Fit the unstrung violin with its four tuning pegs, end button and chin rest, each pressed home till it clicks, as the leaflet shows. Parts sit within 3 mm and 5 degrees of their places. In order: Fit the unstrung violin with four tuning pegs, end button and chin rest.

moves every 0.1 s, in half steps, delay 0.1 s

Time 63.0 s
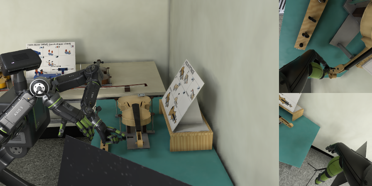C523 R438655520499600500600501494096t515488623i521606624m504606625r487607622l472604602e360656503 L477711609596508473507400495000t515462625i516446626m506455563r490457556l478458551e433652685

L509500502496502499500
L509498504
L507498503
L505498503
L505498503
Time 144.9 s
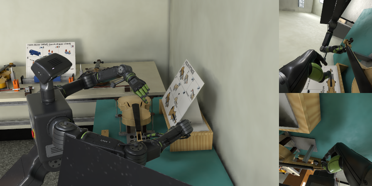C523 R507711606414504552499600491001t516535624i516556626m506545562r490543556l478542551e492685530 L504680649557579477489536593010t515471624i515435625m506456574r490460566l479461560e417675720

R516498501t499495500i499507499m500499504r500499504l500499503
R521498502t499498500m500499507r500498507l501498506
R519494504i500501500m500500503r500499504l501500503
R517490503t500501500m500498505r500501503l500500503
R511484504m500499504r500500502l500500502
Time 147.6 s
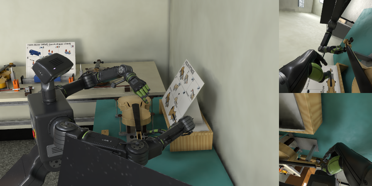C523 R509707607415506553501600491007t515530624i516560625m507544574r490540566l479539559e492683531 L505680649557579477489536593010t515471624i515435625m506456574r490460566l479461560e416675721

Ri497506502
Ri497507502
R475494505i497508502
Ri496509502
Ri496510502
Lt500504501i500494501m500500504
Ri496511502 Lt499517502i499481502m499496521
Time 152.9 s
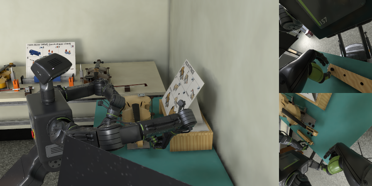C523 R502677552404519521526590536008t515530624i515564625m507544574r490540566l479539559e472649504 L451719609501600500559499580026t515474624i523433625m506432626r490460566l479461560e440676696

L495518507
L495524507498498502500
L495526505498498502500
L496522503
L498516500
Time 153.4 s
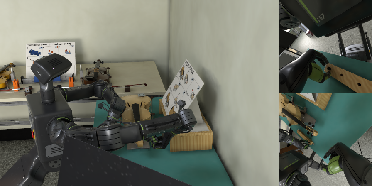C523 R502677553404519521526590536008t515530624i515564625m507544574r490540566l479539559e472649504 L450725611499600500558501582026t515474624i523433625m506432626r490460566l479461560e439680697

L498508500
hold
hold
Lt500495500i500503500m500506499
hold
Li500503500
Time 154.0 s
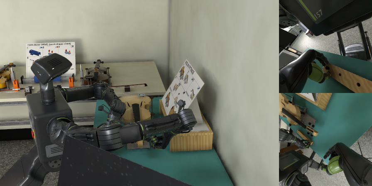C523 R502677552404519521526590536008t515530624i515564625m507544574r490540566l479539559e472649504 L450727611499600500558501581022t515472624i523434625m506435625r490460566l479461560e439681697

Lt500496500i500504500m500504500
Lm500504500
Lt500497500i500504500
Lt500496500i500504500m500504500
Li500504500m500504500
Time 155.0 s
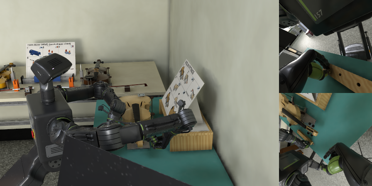C523 R502677552404519521526590536008t515530624i515564625m507544574r490540566l479539559e472649504 L450727611499600500558501581007t515465624i524443625m506444625r490460566l479461560e439681697

Lt501492498i499503499r500500497
Li499505498r500500497l501499497
Lm500504498r500500497
Lr500500497l500500498
Lr500500497l500500498
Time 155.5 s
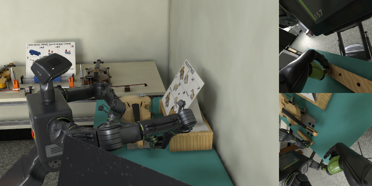C523 R502677552404519521526590536008t515530624i515564625m507544574r490540566l479539559e472649504 L450727611499600500558501581005t516463624i523442625m506444624r490460561l479460555e439681697

L498490500
L498480500r500499497l500499498
L496468501
L496454501t500492498l500499498
L496440501r499499499
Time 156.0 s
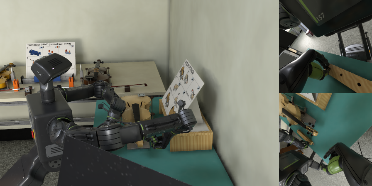C523 R502677552404519521526590536008t515530624i515564625m507544574r490540566l479539559e472649504 L450722610499600500558501581005t516463624i523442625m507444624r490459557l479459552e439678697

L496432501t501491497e502458498
L498440502r499499499
L498454500m499504499r500498499
L496474501
Lt500491497i499505498
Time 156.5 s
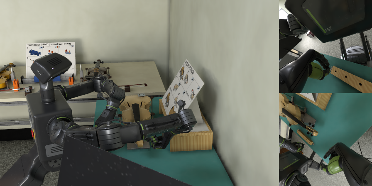C523 R502677552404519521526590536008t515530624i515564625m507544574r490540566l479539559e472649504 L450708610499600500558501582004t516463624i523442625m506444624r490458556l478459551e439671697

Lm500504498
R496496503
B500501499
B501507493
B504519482
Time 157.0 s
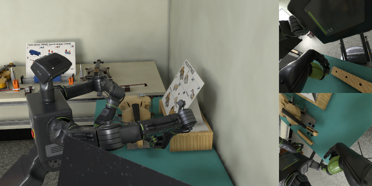C523 R502677553404519521526590536008t515530624i515564625m507544574r490540566l479539559e472649504 L450707610499600500558501581003t515462624i523442625m506446624r490457556l478459551e439670697

Lt501490497i499507498 B507532469
B510544458
B513553450
Lm500504499 B514558445
B514559443
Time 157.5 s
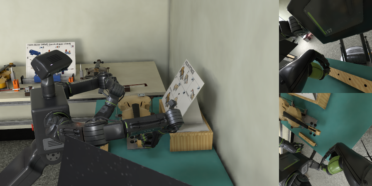C523 R489676559408519535531590532008t515530624i515564625m507544574r490540566l479539559e450648517 L447707624499600500569501572003t515462624i524442625m506445624r490457556l478459551e450670713

B514557445
B513552449
R500500498 B511545456
B508535466
B505522479
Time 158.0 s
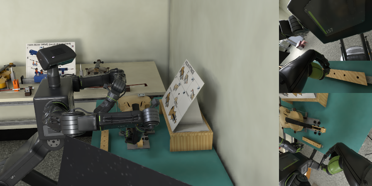C523 R475677568417519552536590526008t515530624i515564625m507544574r490540566l479539559e430649534 L446707640499600500582501558003t515462624i524442625m506446625r490457556l478459551e465670725

B502509491
hold
hold
hold
hold
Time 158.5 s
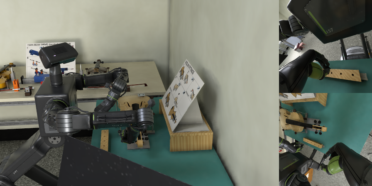C523 R474677569418519554537590525008t515530624i515564625m507544574r490540566l479539559e428649535 L446707641499600500583501555003t516462624i524442625m506446625r490457556l478459551e467670726

hold
L498496521500488508500
R498498498 L497492537497476517500
L498488560497464525500
L497488576499456533500
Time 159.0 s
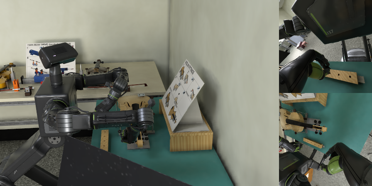C523 R474677569418519554537590525008t515530624i515564625m507544574r490540566l479539559e428649535 L446706646493600499578506563003t516462624i524442625m506446625r490457556l478459551e465672732

L498488582497452537500e447526611
L498488580498452539500e436522607
L496488580500454541500e428522598
L496488580502456540500e421516592
L496490580502456540500e413512585
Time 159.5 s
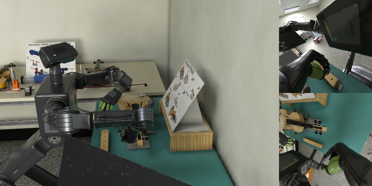C523 R474676569418519554537590525008t515530624i515564625m507544574r490540566l479539559e428648535 L445703667462592488537528589003t515462624i524442625m506446625r490457556l478459551e450679762

L496488582502456540500
L496490582502458542500
L494490583500458543500
L494490583501458545500
L494490583503460544500
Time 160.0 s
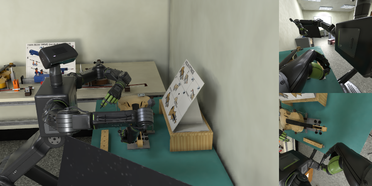C523 R474677569418519554537590525008t515530624i515564625m507544574r490540566l479539559e428649535 L444699688438572468486531594003t515462624i524442625m506446625r490457556l478459551e424682783

L495490585503460544500
L493490585503460544500
L493490585503460544500
L492490583501462545500
L492492571501468536500
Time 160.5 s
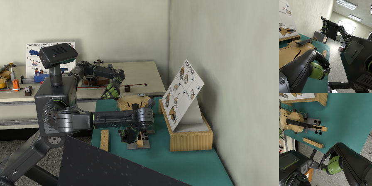C523 R474677569418519554537590525008t515530624i515564625m507544574r490540566l479539559e429649535 L442695713432542440438510578003t515462624i524442625m506446625r490457556l478459551e390677791

L495494556502474530500
Re500500498 L496494552502478528500e452498495
L496492562500474531500e448504494
L498492582500464539500e437504492
L504500589501460545500e445500493
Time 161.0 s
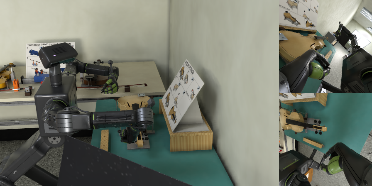C523 R474677569418519554537590525008t515530624i515564625m507544574r490540566l479539559e429649535 L442693729441522423419486558003t515462624i524442625m506446625r490457556l478459551e375675790

L516504587501460545500e466498493
L533512581501460545500m500504498
L549520572501458545500
L561528559500458543500
L571536547500458541500
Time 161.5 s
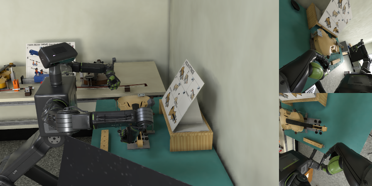C523 R473677569418519554537590525008t515530624i515564625m507544574r490540566l479539559e429649535 L451696751470504405417450524003t516462624i524442625m506446625r490457556l478459551e371674789

L577542537500456541500
L582542530500456541500
L580540523500466531500
L576536511500480518500
L565530497500490508500
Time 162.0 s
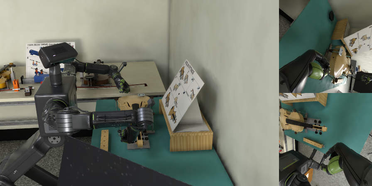C523 R473677569418519554537590525008t515530624i515564625m507544574r490540566l479539559e428649535 L474707759505499400435424497003t516462624i524442625m506446625r490457556l478459551e383675791

L552524485
L537516480
L525510483
L514504489
L505500495
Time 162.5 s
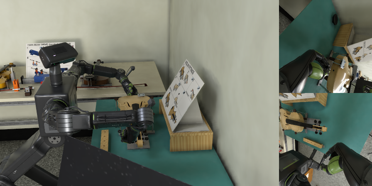C523 R474677569418519554537590525008t515530624i515564625m507544574r490540566l479539559e429649535 L485713756508499400437423496003t516462624i524442625m506446625r490457556l478459551e392677791

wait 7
L500498498
hold
L500500498
L500500498
hold
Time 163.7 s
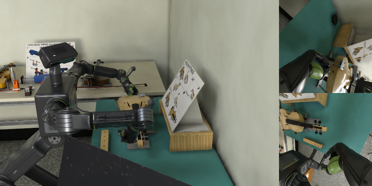C523 R474677569418519554537590525008t515530624i515564625m507544574r490540566l479539559e429649535 L486713755508500400437423495003t516462624i524442625m506446625r490457556l478459551e392677791

hold
L500498498
L499498494502500500500
L498496488
L495496487502500500500t501490497i498507497m499505497
L495498487504500499500
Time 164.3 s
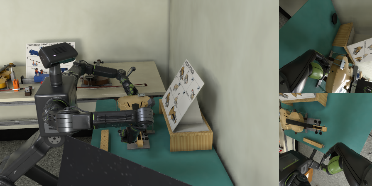C523 R474677569418519554537590525008t515530624i515564625m507544574r490540566l479539559e429649535 L485713753508501400437423495003t516462624i524442625m506446625r490457556l478459551e391677791

L497498484
L497498484502498502500
L497498484502498502500
L497498484504500499500
L495498485i499507498m501503499
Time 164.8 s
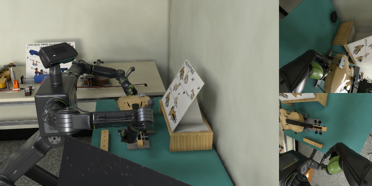C523 R474677569418519554537590525008t515530624i515564625m507544574r490540566l479539559e429649535 L485713749509503400437423492003t516463624i523442625m505447624r490457556l478459551e390677791

L497498486502500500500
L498498490
L498498492
L500498492
L500498492
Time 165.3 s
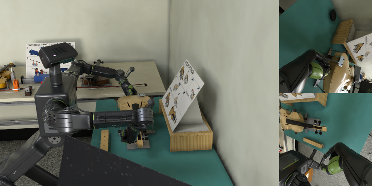C523 R474677569418519554537590525008t515530624i515564625m507544574r490540566l479539559e429649535 L484713746508504400437423491003t516463624i524442625m507446624r490457556l478459551e389676791

hold
L500498498
hold
hold
Lt501488496i498508497m499504498
L499500496i498509497
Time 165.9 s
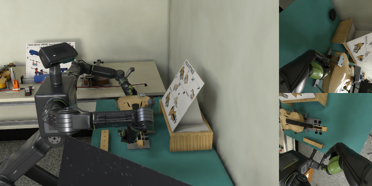C523 R474677569418519554537590525008t515530624i515564625m507544574r490540566l479539559e429649535 L484713746508505400437423491003t516462624i524442625m506446624r490457556l478459551e389676791

L499500494t501486495m499506497
L498498490i498510497
L500498488
L499498486
L499498484
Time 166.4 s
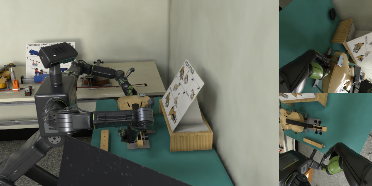C523 R474676570418519554537590525008t515530624i515564625m507544574r490540566l479539559e429649535 L484713744509505400437423491002t516462624i523443625m505447624r490457556l478459551e389676791

L499498486m500504498
L499498484
L500498482
L500498482
L498498482
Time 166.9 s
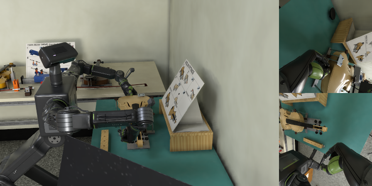C523 R473676570418519554537590525008t515530624i515564625m507544574r490540566l479539559e429649535 L485713743509505401437423491002t516462624i523443625m506448624r490457556l478459551e389676791

hold
hold
hold
L498498482t500487495i498510496m500503499
L500498480500504502500
L500496480
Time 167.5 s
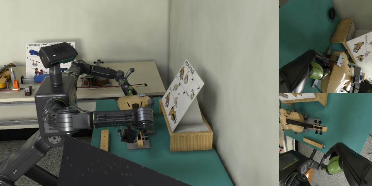C523 R473676570418519554537590525008t515530624i515564625m507544574r490540566l479539559e429649535 L485713743509505401437423491002t515462624i523443625m505448623r490457556l478459551e389676791

L500496478
L498496478
L498496480498504500500m501502500
hold
hold
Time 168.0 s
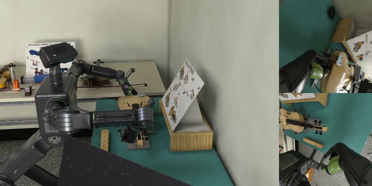C523 R474676570418519554537590525008t515530624i515564625m507544574r490540566l479539559e429649535 L485713742508504400437423492002t515462623i523442625m506448624r490457556l478459551e390677791

hold
L496498489t501491497i499507497m500502499
L495498495500500500500t500497500i500502500m500501500
Lt500501500i500499500m500499500
L497496495t499503500i499497500m500496500
L497496495500502500500t499506500i500495500m500493500
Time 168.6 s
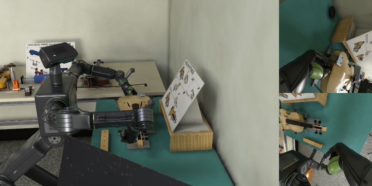C523 R474677569418519554537590525008t515530624i515564625m507544574r490540566l479539559e428649535 L484713742508504400437423492004t516463624i524440626m506447624r490457556l478459551e389676791

Lt499508500i499495499m500489500r500501502l500501504
Lt499509501i500495500m500489501r500502506l500501503
Lt500509501m500495501r500502504l501502506
L499498496t500508501i500501500r500502506l501501504
Lt500507501r500501505l501501504
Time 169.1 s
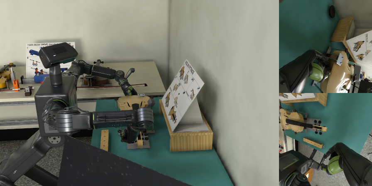C523 R474677570418519554537590525008t515530624i515564625m507544574r490540566l479539559e429649535 L484713742507504400437423492021t515470624i524434625m506435625r490459561l478460556e389676791

L500498498t500513500i500495500m500494500l500500502
L498498509t500526499i500482500m500481500l500500502
L497496525502500498500t501529498i501477500m500474500r500500501
L497494546507504494500t500514500i500482500m500481500r500500501
L495490558513512491500t500502501m500492500
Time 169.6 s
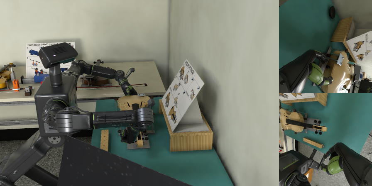C523 R474677569418519554537590525008t515530624i515564625m507544574r490540566l479539559e428649535 L484713744507505400437423492060t515495624i524420626m506419625r490460565l478461559e389676791

L497482554521520483500t500495501
L500476541530528478500
L499476535536532474500
L499474533535532472500
L497474533536530474500
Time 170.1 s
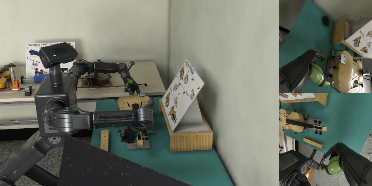C523 R474677570418519554537590525008t515530624i515564625m507544574r490540566l479539559e428649535 L483709758489527404423437491070t515496624i524411625m506411625r490460566l478461560e393676791

L497474533536530474500
L496476531536532474500
L498476529534532475500
L498478529533530473500
L495480527535530472500
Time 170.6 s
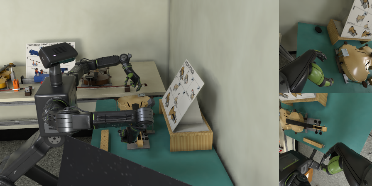C523 R474677570418519554537590525008t515530624i515564625m507544574r490540566l479539559e429649535 L482704767474560424408460499070t515496624i524411625m506411625r490460566l478461560e398675791

L493480526536532474500
L493482524534532475500
L495482524534530475500
L494484522536530474500
L492484522536532474500
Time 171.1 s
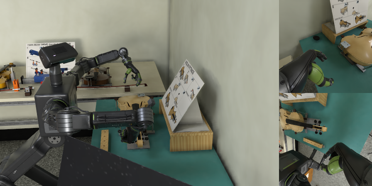C523 R474677569418519554537590525008t515530624i515564625m507544574r490540566l479539559e429649535 L481700776475586456403482519070t515496624i524411625m506411625r490460566l478461560e398674791

L493484524536532474500
L491486524534530475500
L490486522534530475500
L492488520528526478500
L495492515521518483500
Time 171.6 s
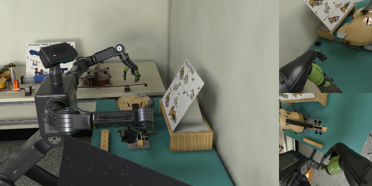C523 R474677569418519554537590525008t515530624i515564625m507544574r490540566l479539559e429649535 L480697784493600495411496545070t515496624i524411625m506411625r490460566l478461560e393673791

L497496507511510492500
hold
hold
B500500499
B499504492
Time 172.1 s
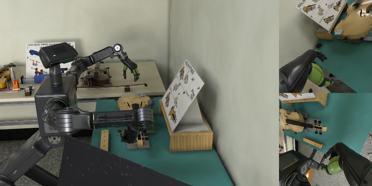C523 R474677569418519554537590525008t515530624i515564625m507544574r490540566l479539559e429649535 L480696786498600502414498551070t515496624i524411625m506411625r490460566l478461560e392673791

B498511478
B498520463
B498527450
B497533440
B496537433
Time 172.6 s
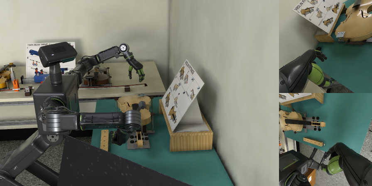C523 R460677568425519564540590520008t515530624i515564625m507544574r490540566l479539559e408649541 L494696782498600502421498561070t515496624i524411625m506411625r490460566l478461560e411673799

B497538429
B497537430
B497535435
B497531442
B498525453
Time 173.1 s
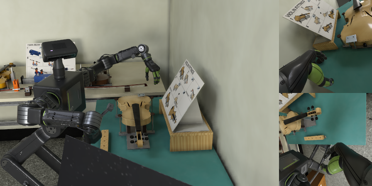C523 R434676571444519581544590509008t515530624i515564625m507544574r490540566l479539559e377649557 L520696770499600502439498579070t515496624i524411625m506411625r490460566l478461560e444673807

B498518467
B499509482
hold
hold
hold
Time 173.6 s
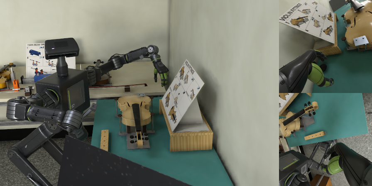C523 R425677573451519585544590505008t515530624i515564625m507544574r490540566l479539559e369649563 L529696764499600502446498584070t515496624i524411625m506411625r490460566l478461560e453673808

hold
hold
L518506498
L538514494
R500500498 L559524490500502500500
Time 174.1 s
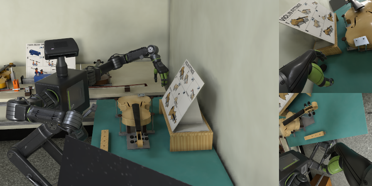C523 R425676573451519585544590505008t515530624i515564625m507544574r490540566l479539559e369649563 L530697764499600502446498584070t515496624i524411625m506411625r490460566l478461560e454673807

L572532492
L578534490500502500500
L576534491
L570536492
L562538492500502498500
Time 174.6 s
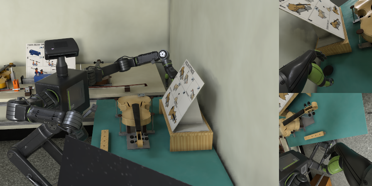C523 R425677573451519585544590505008t515530624i515564625m507544574r490540566l479539559e369649563 L549706761498600502447497585070t515496624i524411625m506411625r490460566l478461560e469675796

L552540494
L542540494
L530534496
L518524498
L508512500
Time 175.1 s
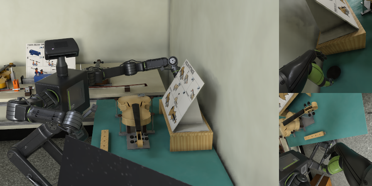C523 R425677573451519585544590505008t515530624i515564625m507544574r490540566l479539559e369649563 L563718759498600501448498586070t515496624i524411625m506411625r490460566l478461560e480678782

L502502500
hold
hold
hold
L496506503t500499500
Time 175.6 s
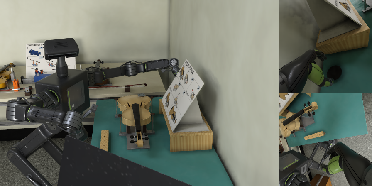C523 R425677573451519585544590505008t515530624i515564625m507544574r490540566l479539559e369649563 L564719759499600502448498586070t515496624i524411625m506411625r490460566l478461560e481678781

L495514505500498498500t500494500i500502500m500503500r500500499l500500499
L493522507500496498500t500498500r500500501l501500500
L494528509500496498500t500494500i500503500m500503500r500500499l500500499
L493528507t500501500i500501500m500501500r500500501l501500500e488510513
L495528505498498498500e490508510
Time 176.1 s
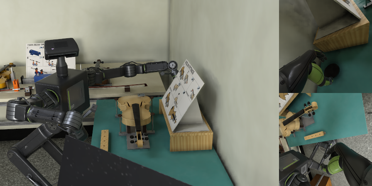C523 R425677573451519585544590505008t515530624i515564625m507544574r490540566l479539559e369649563 L563725760500600502446499584062t515491624i524413625m506414625r490460566l479461559e478680784

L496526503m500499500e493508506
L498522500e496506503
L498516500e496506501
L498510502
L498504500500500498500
